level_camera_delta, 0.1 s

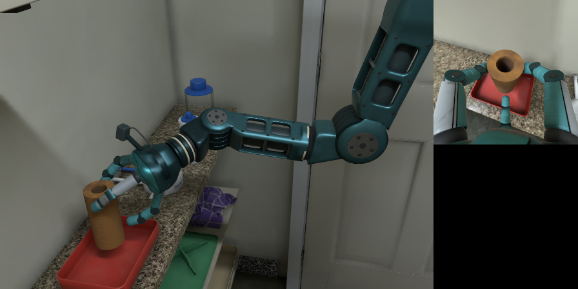R -223 460 602, -82 57 -6, 22 41 89, 77, tips 0 -40 153, 33 19 153, -53 31 153. Base. Camera 608, -2 50 87, 100 5 0

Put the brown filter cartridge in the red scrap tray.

R499522499500500500485t500508499i489494497m500500500 B500500500
